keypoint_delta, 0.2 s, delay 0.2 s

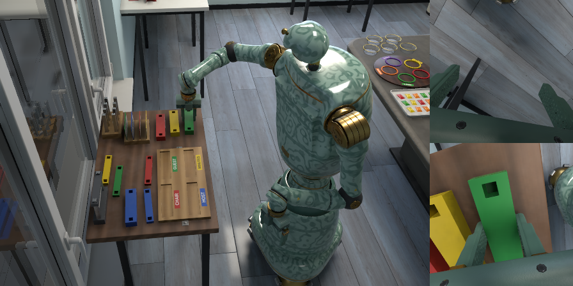R -99 1228 1541, -1 100 0, 100 1 7, 39. L 245 1344 994, 0 100 0, 53 0 -85, 110. Base. Camera 2029, 1 67 74, 100 -2 0

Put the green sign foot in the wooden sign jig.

R496470488510500500491500499 L500500500
